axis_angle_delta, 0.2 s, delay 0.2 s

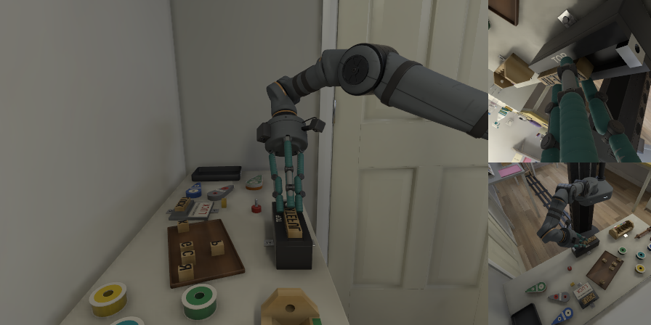R 506 -243 84, -12 64 -76, 13 -75 -65, 30. Base. Camera 459 311 320, 24 -94 -25, -97 -24 -4

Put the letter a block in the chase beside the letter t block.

position: 0.0 0.0 -0.1; rotation: 0.23 0.97 0.00 0.5; gripper: 4.5
base: 0.0 0.0 0.0
